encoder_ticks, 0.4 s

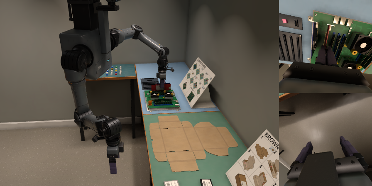R joints -3 -5 39 121 -5 -115 -48, 314 -447 99, 0 0 -100, 24 -97 0, 94. L joints 80 83 -108 102 -63 -6 -53, 350 511 83, 0 0 -100, 34 -94 0, 9. Torso joints 498. Base. Camera 673 -1230 897, -25 86 -45, 96 28 -1
2015,1990,2488,3424,1989,736,1501,94,2962,2998,819,3210,1332,1975,1447,9,498,0,0,2048

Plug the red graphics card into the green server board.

2014,1991,2492,3426,1989,734,1497,94,2939,2995,807,3209,1362,1966,1446,0,497,0,0,2048
